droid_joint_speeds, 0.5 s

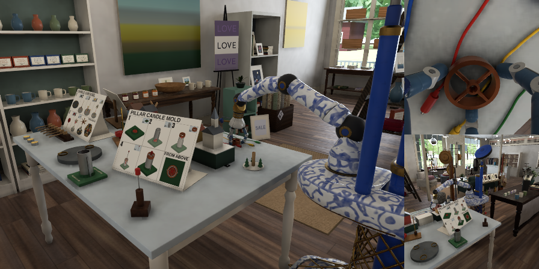R joints 3 58 -3 59 2 55 78, 702 -50 19, 14 -2 -99, 12 -99 4, 68, tips 0 -42 147, 37 22 147, -36 21 146. Torso joints 495. Base. Camera -348 1189 586, 70 -65 -31, -68 -73 -1

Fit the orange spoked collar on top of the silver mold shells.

[0.00, -0.02, 0.00, 0.00, 0.00, 0.01, 0.00, 0.67, 0.000, 0.037, -0.009, -0.045, -0.026, -0.015, 0.043, -0.025, -0.014, 0.000, 0.000, 0.000, 0.000]
